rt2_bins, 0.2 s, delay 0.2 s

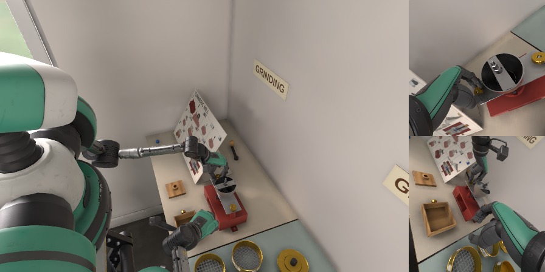R 342 5 139, 14 11 -98, 75 63 18, 35, tips 15 22 124, 23 72 125, 7 72 125, -10 41 66, -21 39 60. L 484 224 122, 0 1 -100, -100 -5 0, 14, tips 17 -32 124, 24 -59 125, 7 -63 125, -10 -43 56, -22 -42 51. Base. Camera 220 -404 906, 24 73 -64, 94 -33 -2

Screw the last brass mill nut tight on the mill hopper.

0 128 128 128 128 128 128 161 128 128 128 128 128 128 128 128 128 128 128 128 128 128 128 127 128 128 128 128 75 255 128 128 128 128 128 128 128 128 128 128 128 128 128 128 128 128 128 128
